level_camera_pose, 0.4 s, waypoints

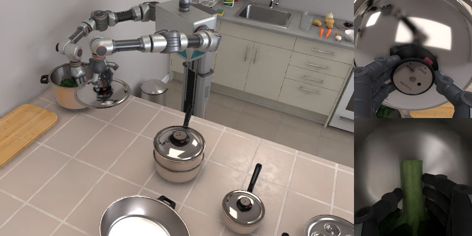R -530 1089 1598, -2 100 -2, 73 0 -68, 28, tips 0 -24 144, 23 22 146, 0 22 146, -23 22 147. L -326 888 1333, 0 100 0, -38 0 -93, 56, tips 0 38 144, 23 -28 146, 0 -35 147, -23 -29 146. Base. Camera 1182, 3 63 78, 100 -5 0
R367772650498600498573500432028t500500500i500500500m500500500r500500500 L418722583500600500462500407056t500500500i500500500m500500500r500500500 B500500500

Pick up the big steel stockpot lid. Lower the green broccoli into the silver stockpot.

R368778650497600497573500432014t500524491i500488497m500485495r500484493 L419722583500600500462500407041t500474493i500512497m500523495r500513497
